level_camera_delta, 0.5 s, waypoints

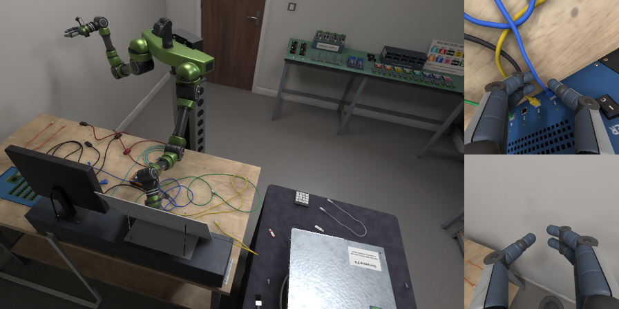R -1057 806 1873, -95 27 -17, -17 0 98, 18, tips 0 -18 145, 12 17 147, -12 17 147. L -294 1215 728, -6 97 -24, 58 -16 -80, 19, tips 0 18 145, 12 -17 147, -12 -18 147. Base. Camera 2107, 6 70 71, 100 -8 0

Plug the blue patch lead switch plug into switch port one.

R500500500t500500500i500500500m500501500 L506470523500500500497t500499500i500503499m500501500 B500500500
